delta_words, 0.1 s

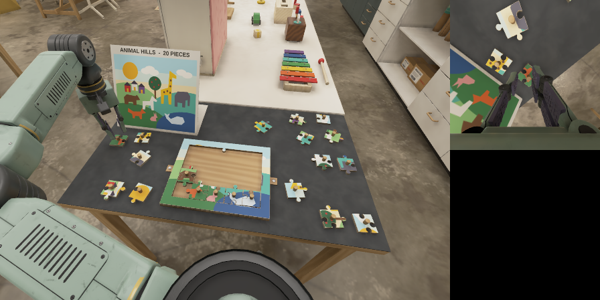R -346 460 488, 1 100 -1, -82 1 -57, 26. Base. Camera 529, 0 75 66, 100 0 0

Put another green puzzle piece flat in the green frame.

R left 16 down 5 away 10 ccw 3 tipleft 1 B500500500
